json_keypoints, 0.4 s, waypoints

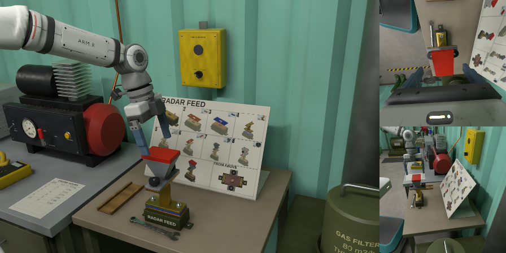R 546 -48 254, 9 -21 -97, 95 32 2, 100. Camera 68 -677 612, 64 67 -38, 71 -71 -5
{"arm": {"points": [535.6, -22.8, 370.8, 489.9, -67.3, 252.8, 603.0, -28.6, 255.1]}}

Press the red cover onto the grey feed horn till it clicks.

{"arm": {"points": [482.6, -18.8, 426.8, 432.0, -64.9, 308.8, 555.0, -22.8, 311.2]}}
